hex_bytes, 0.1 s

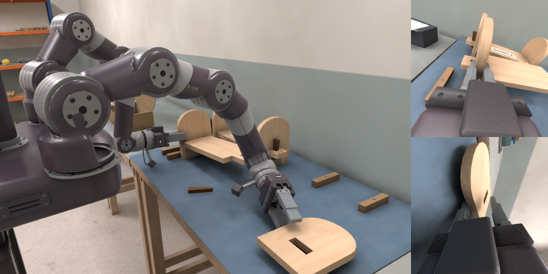R 169 433 605, 18 33 -93, 18 -94 -30, 49. L -112 384 1124, 85 11 52, 53 -13 -84, 18. Base. Camera 476, -2 33 94, 100 5 0

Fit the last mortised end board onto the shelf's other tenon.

812805817800800800794800800800800800800FFF800800800
